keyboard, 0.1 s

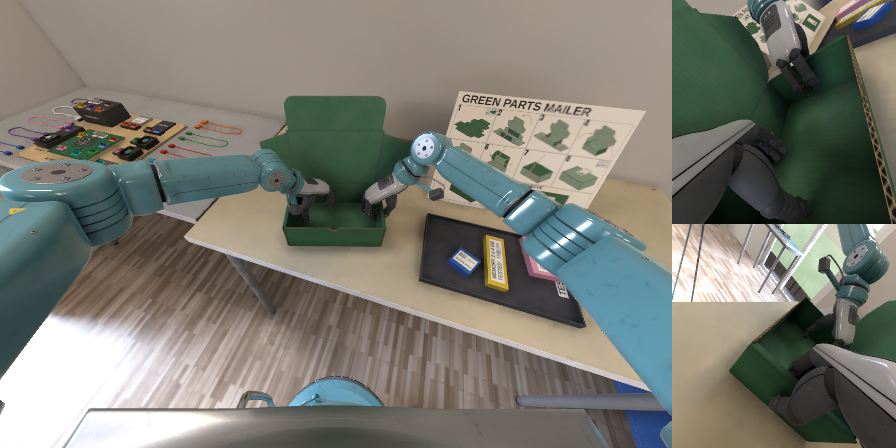R 118 480 404, 10 100 0, -100 10 1, 3, tips 16 37 123, 21 55 124, 4 56 123. L -52 495 437, 0 100 0, -75 0 -66, 69, tips 15 -5 125, 21 -89 126, 4 -88 125. Base. Head 0 52. Camera 1318, 0 79 62, 100 0 0

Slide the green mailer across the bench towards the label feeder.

R> x3 B 0 1 0.0
